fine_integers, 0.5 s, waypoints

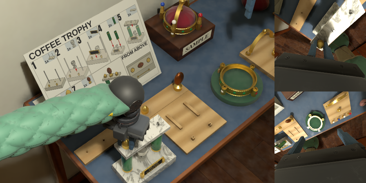R 743 -494 1096, 0 0 -100, 0 -100 0, 110. L 579 45 954, 0 0 -100, -76 -65 -1, 22. Camera 17 292 1935, 56 -28 -78, -44 -90 0
74305,-49400,109604,-31408,-2,34,11000,57862,4511,95401,-28506,13070,-13,2232

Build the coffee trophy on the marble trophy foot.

74293,-49397,109586,-31406,-4,46,11000,57788,4493,95370,-17174,26251,136,33
